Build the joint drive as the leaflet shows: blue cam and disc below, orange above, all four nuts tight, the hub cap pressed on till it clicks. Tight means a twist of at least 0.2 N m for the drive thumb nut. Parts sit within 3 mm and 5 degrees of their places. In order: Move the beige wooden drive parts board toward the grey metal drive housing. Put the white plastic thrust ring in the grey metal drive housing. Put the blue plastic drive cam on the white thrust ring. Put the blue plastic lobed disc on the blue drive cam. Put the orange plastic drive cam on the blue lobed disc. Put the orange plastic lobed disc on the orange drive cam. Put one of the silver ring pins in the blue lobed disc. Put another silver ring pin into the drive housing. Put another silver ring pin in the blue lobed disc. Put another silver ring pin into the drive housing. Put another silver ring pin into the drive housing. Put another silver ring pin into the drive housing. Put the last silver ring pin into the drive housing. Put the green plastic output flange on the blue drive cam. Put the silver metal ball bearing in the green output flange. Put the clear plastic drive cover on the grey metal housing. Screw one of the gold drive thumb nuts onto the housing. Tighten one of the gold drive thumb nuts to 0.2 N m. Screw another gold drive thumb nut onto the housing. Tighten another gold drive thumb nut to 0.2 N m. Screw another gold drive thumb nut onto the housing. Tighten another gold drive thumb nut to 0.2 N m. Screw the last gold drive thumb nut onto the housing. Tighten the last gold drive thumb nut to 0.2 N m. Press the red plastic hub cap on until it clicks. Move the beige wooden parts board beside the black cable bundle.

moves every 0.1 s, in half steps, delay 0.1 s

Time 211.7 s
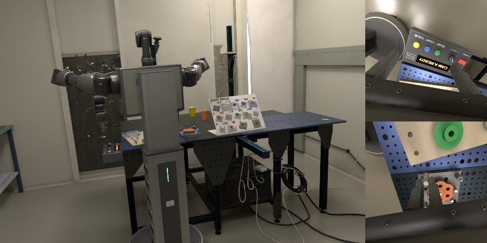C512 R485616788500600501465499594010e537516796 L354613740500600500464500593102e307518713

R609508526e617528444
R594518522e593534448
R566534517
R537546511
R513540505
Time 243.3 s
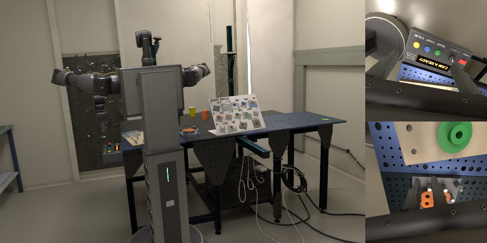C512 R480625788500600501450499587021e534525798 L354613740500600500464500593102e307518713

R391502440500478500500e365502517
R392500441500478500500
R392500441498480501500
R394502440498480501500
R394500440500480500500
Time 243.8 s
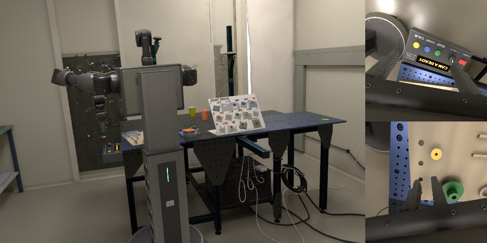C512 R451625773500600500435500576021e499527801 L354613740500600500464500593102e307517713

R391500440500478500500e375502469
R392498441500478500500e382500461
R395498442501480502500e390498455
R399500444501480502500
R413502454500484500500
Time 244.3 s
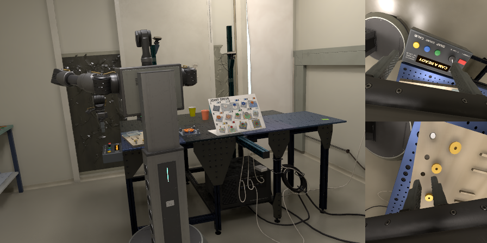C512 R423625757500600500421500562021e466528793 L354613740500600500464500593102e307517713

R431502461498486501500
R450504471500490503500
R471506484501494502500
R485502493
R496500498
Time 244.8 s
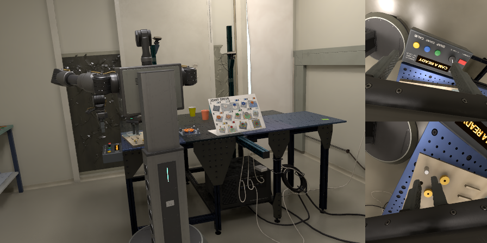C512 R408626750500600501416500554021e451529783 L354613740500600500464500593102e307517713

hold
hold
hold
R500516500
R500532500497500500500
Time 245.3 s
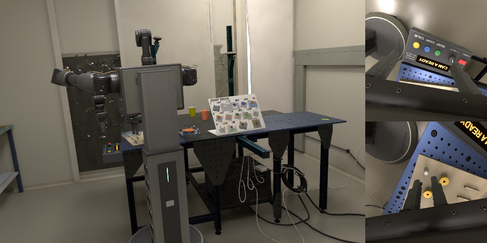C512 R408626750500600501416500554021e450529783 L354613740500600500464500593102e307517713

R500544500
R501548502
R501540502
R500526500
R500512500
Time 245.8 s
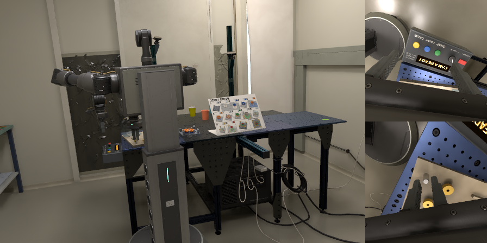C512 R408637750500600499416501554021e450538782 L354613740500600500464500593102e307517713

R502504499
hold
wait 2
R500498500500500500479
hold
R500500500
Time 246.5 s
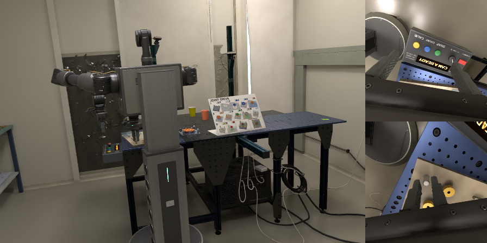C512 R408638750500600499416501554019e450539782 L354613740500600500464500593102e307517713

hold
R500496500
R500490500503500500500
R500478500
R500466500
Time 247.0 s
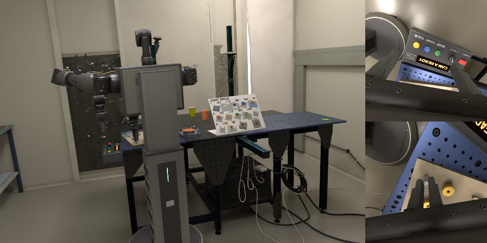C512 R408637750500600500416500554011e450538782 L354613740500600500464500593102e307517713

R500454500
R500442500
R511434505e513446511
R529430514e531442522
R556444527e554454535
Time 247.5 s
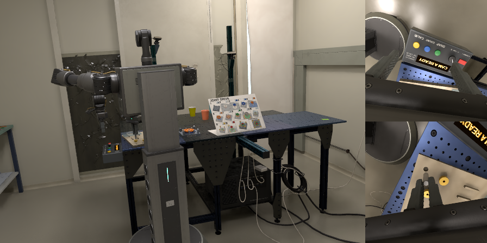C512 R408624750500600501416499554011e451528784 L354613740500600500464500593102e307517713

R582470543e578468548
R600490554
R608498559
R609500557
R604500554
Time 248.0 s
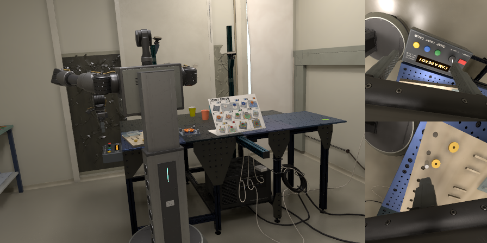C512 R430616761500600501416499554000e472521795 L354613740500600500464500593102e307517713

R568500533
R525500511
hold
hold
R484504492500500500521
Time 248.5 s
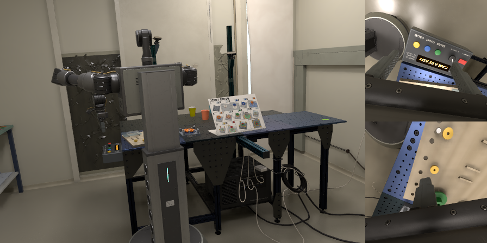C512 R444616768500600501416499554000e488521800 L354613740500600500464500593102e307517713

R471510484
R448518471
R426522462
R422522459499500498500
R433518464
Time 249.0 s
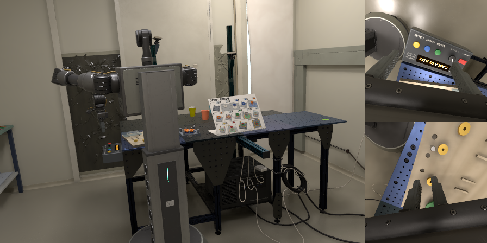C512 R434620763500600500416500554021e476525797 L354613740500600500464500593102e307517713

R455514475
R474508487
R488504494
hold
hold
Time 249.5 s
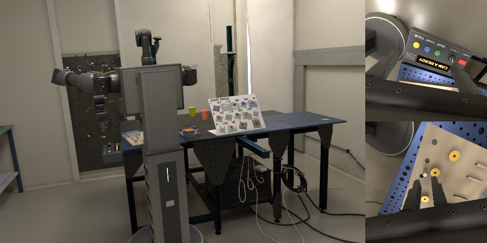C512 R423623758501600500416501554021e465528792 L354613740500600500464500593102e307517713

hold
hold
R506514501
R507532503501502502500
R507546503e503532500
